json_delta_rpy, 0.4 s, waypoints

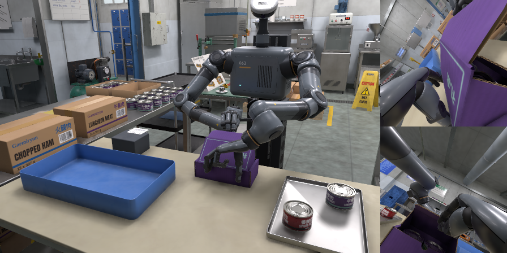R 567 72 978, 80 31 -51, 53 5 85, 0, tips 17 41 123, 24 52 125, 6 49 124, -13 41 61. L 731 115 899, 24 -13 -96, -14 98 -17, 90, tips 16 6 123, 28 -100 125, 6 -100 125, -13 -40 67. Base. Camera 1543 490 1371, -80 -50 -32, -52 85 -2

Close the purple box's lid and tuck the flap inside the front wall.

{"right": {"position": {"x": 22.3, "y": 1.8, "z": -20.0}, "rotation": {"roll": 0.0, "pitch": 0.1, "yaw": 0.8}, "thumb": {"thumb_x": 1.0, "thumb_y": 3.7, "thumb_z": -1.1}, "index": {"index_x": -0.1, "index_y": -2.9, "index_z": -0.8}, "middle": {"middle_x": 0.0, "middle_y": 0.1, "middle_z": 0.9}, "ring": {"ring_x": 0.1, "ring_y": 0.1, "ring_z": 0.0}}, "left": {"position": {"x": -0.9, "y": -0.9, "z": 0.4}, "rotation": {"roll": -0.3, "pitch": -0.3, "yaw": -0.1}, "grip": 0.95, "thumb": {"thumb_x": 0.3, "thumb_y": 0.0, "thumb_z": 0.0}, "index": {"index_x": -0.1, "index_y": -0.1, "index_z": 0.0}, "middle": {"middle_x": 0.0, "middle_y": 0.1, "middle_z": 0.0}, "ring": {"ring_x": -0.2, "ring_y": 0.1, "ring_z": -0.9}}, "base": {"forward": 0.0, "left": 0.0, "turn_left": -0.1}}
